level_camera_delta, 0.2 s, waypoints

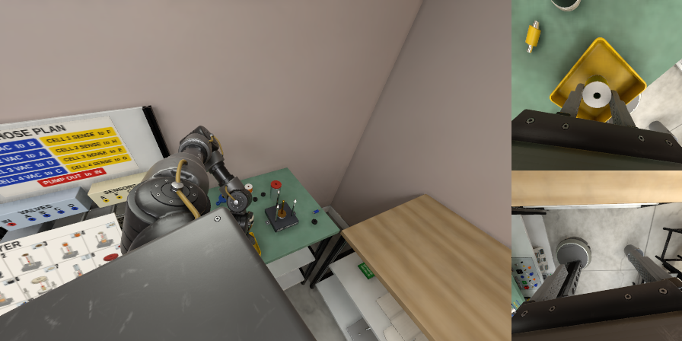R 571 315 -269, 0 100 0, 56 0 -83, 110. L -56 735 345, 3 100 4, 78 0 -62, 45. Head 56 41. Camera 1635, 0 65 76, 100 0 0

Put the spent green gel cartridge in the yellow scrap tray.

R500500500 L500501500499500499517
